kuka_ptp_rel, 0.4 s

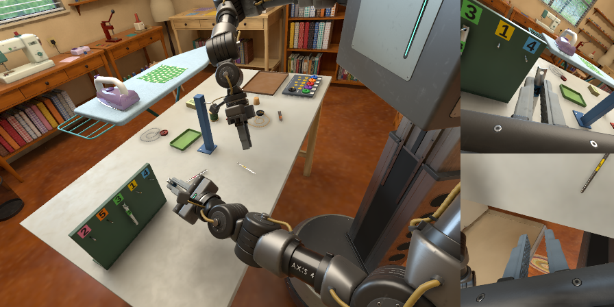R joints 85 33 -109 115 -42 0 5, 417 -74 156, -12 53 -84, -32 -82 -47, 22. L joints 33 26 -63 84 5 0 -119, 635 36 140, 69 -71 -10, -66 -68 33, 11. Torso joints 827. Base. Camera 463 474 597, 1 -76 -65, -99 8 -11

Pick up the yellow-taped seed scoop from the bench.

R: PTP_REL {A1 -1.23, A2 -5.44, A3 -3.95, A4 -0.07, A5 -6.09, A6 -8.90, A7 15.95}
L: PTP_REL {A1 1.66, A2 -5.29, A3 -3.02, A4 -4.85, A5 7.00, A6 -9.03, A7 -13.60}
L: GRIP(0.0)
